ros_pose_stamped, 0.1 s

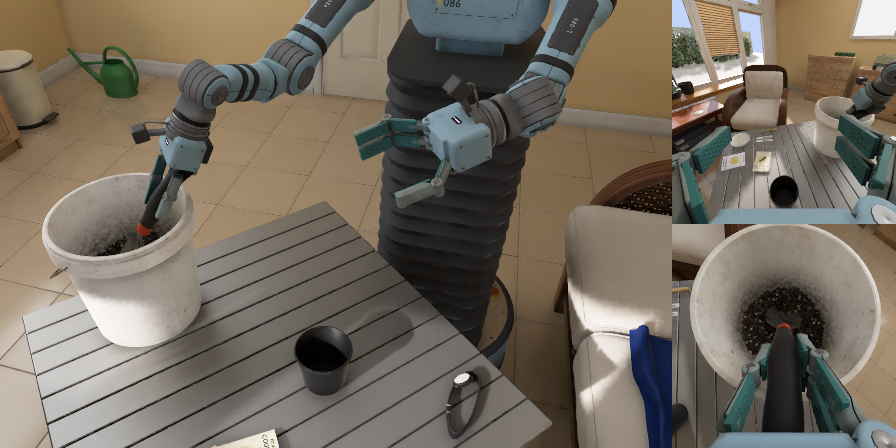R 547 -468 242, 26 -39 -88, -75 -65 6, 30. L 610 -76 415, 56 -79 -25, -82 -57 1, 120. Camera 1184 36 806, -74 -22 -63, -27 96 -1
right_pose: {position: {x: 0.5468, y: -0.4676, z: 0.2423}, orientation: {x: 0.886, y: -0.396, z: 0.204, w: 0.127}}
right_gripper: {position: 0.0297}
left_pose: {position: {x: 0.6098, y: -0.0761, z: 0.4152}, orientation: {x: 0.702, y: -0.363, z: 0.543, w: 0.285}}
left_gripper: {position: 0.1200}

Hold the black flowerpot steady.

right_pose: {position: {x: 0.5473, y: -0.4686, z: 0.2419}, orientation: {x: 0.886, y: -0.396, z: 0.206, w: 0.129}}
right_gripper: {position: 0.0013}
left_pose: {position: {x: 0.6101, y: -0.0765, z: 0.4150}, orientation: {x: 0.702, y: -0.363, z: 0.543, w: 0.285}}
